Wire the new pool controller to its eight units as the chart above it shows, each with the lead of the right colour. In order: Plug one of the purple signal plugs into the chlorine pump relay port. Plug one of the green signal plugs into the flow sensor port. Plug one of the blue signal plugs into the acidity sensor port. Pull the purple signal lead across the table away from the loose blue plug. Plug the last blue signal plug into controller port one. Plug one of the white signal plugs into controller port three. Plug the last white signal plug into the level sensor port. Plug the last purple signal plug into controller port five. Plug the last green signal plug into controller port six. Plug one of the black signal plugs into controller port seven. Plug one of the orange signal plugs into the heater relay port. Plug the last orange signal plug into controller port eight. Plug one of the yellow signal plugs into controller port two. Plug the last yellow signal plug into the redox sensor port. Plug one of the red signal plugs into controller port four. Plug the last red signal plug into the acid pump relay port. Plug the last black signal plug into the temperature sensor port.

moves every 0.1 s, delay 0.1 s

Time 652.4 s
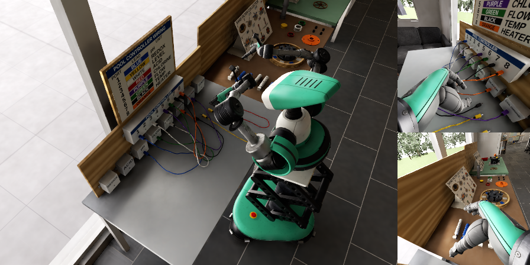C553 R573778605440571537553500585096t515488623i521606624m504606625r487607622l472604602e668770579 L522789519450576542564499577013t515472624i515433625m507456574r490460566l479461560e531730445

L528541496498504497500
L517547498498502498500
L508548499
L503544500500501499500
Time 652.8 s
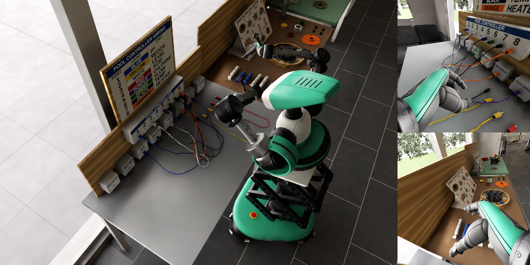C553 R573778605440571537553500585096t515488623i521606624m504606625r487607622l472604602e668770579 L533807517454578542567500574013t515472624i515433625m507456574r490460566l479461560e532734452

L500536500
L500527500e496517510
L500518500
L500511500
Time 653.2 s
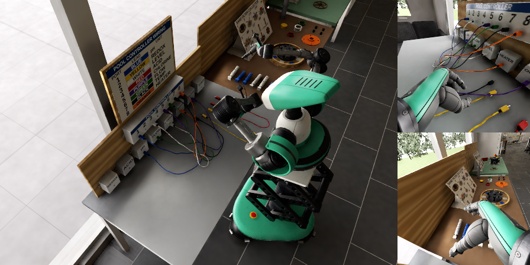C553 R573778605440571537553500585096t515488623i521606624m504606625r487607622l472604602e668770579 L534821518455579542568499574013t515472624i515433625m507456574r490460566l479461560e530742459

hold
hold
hold
L497505506500497499500e497512505
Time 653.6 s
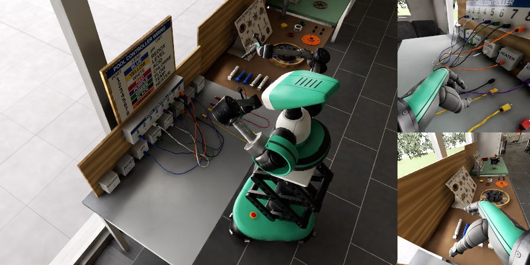C553 R573777605440571537553500585096t515488623i521606624m504606625r487607622l472604602e668770579 L534823518455579543568499574013t515472624i515433625m507456574r490460566l479461560e530744460

L493512512500495499500e492525508
L491521512500496499500e489536508
L492527509e488540506
L492529508e489542504
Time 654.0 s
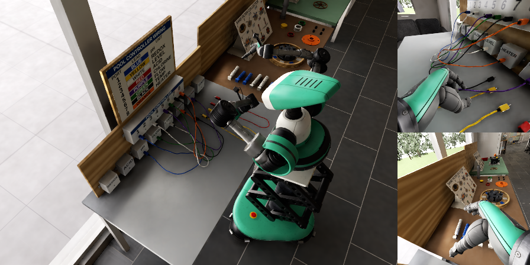C553 R573778605440571537553500585096t515488623i521606624m504606625r487607622l472604602e668770579 L531830522454580540563498577013t515472624i515433625m507456574r490460566l479461560e527753462

L491525508e492537502
L488516509e495523500
L485506512
L483500514
